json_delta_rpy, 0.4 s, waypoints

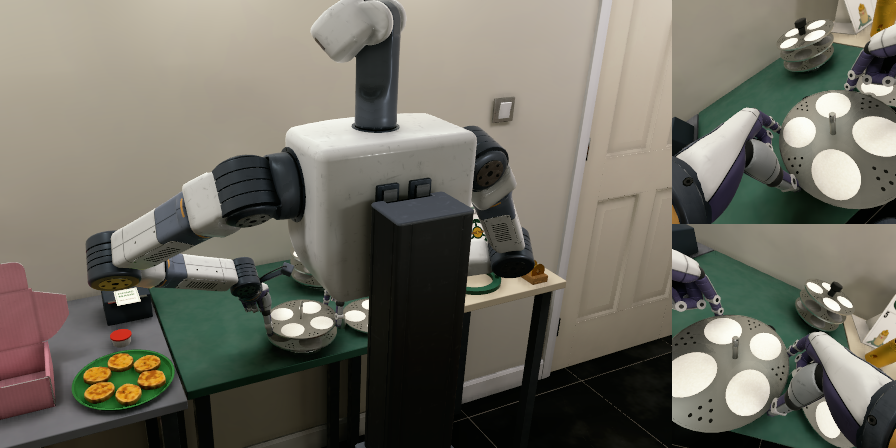R 429 -88 71, 4 26 -96, 99 -11 1, 55, tips 9 -1 125, 14 92 127, 6 45 63, -10 43 56, -22 42 51. L 458 67 71, -5 -25 -97, -97 24 -1, 54, tips 9 1 125, 13 -91 127, 6 -45 63, -11 -42 56, -22 -42 51. Base. Camera -887 499 937, 84 -38 -39, -41 -91 1

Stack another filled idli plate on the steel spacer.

{"right": {"position": {"x": 0.9, "y": -13.3, "z": 1.2}, "rotation": {"roll": 1.8, "pitch": -0.3, "yaw": 0.1}, "grip": 0.71, "thumb": {"thumb_x": 5.8, "thumb_y": -10.8, "thumb_z": -2.3}, "index": {"index_x": 1.0, "index_y": 13.4, "index_z": -3.1}, "middle": {"middle_x": 0.0, "middle_y": -2.3, "middle_z": 10.3}, "ring": {"ring_x": 0.0, "ring_y": -2.1, "ring_z": 6.2}, "little": {"little_x": 0.5, "little_y": -2.2, "little_z": 7.0}}, "left": {"position": {"x": -2.7, "y": 11.4, "z": 15.4}, "rotation": {"roll": -0.5, "pitch": 0.0, "yaw": 2.4}, "grip": 0.74, "thumb": {"thumb_x": 6.2, "thumb_y": 11.3, "thumb_z": -2.3}, "index": {"index_x": 1.8, "index_y": -14.0, "index_z": -3.1}, "middle": {"middle_x": 0.0, "middle_y": 1.3, "middle_z": 10.8}, "ring": {"ring_x": 0.1, "ring_y": 1.0, "ring_z": 6.3}, "little": {"little_x": 0.9, "little_y": 2.2, "little_z": 7.2}}, "base": {"forward": 0.0, "left": -0.1, "turn_left": 0.0}}
